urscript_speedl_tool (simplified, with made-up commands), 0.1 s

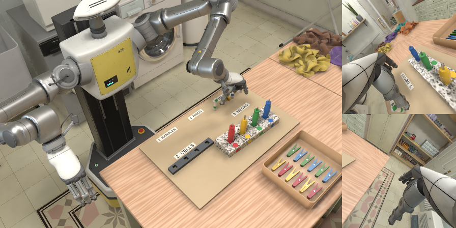R -322 827 490, 0 100 0, 57 0 -82, 104, tips 9 -10 133, 25 112 135, 7 113 135, -11 113 131. L 217 932 947, 3 100 3, -88 5 -48, 73, tips 9 9 133, 17 -112 134, 6 -47 80, -10 -43 71. Base. Camera 1076, -4 73 68, 100 6 0

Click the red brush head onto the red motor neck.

right: speedl(in_tool([0.000, 0.000, 0.000, 0.00, 0.00, 0.00]), a=5)
right: rq_move(0)
right: set_thumb([0.000, 0.000, 0.000])
right: set_index([0.000, 0.000, 0.000])
right: set_middle([0.000, 0.000, 0.000])
right: set_ring([0.000, 0.000, 0.000])
left: speedl(in_tool([0.000, 0.000, 0.000, 0.00, 0.00, 0.00]), a=5)
left: rq_move(79)
left: set_thumb([0.003, -0.021, -0.003])
left: set_index([0.000, 0.000, 0.000])
left: set_middle([0.000, 0.000, 0.000])
left: set_ring([0.000, 0.000, 0.000])
set_base([0.000, 0.000, 0.00])
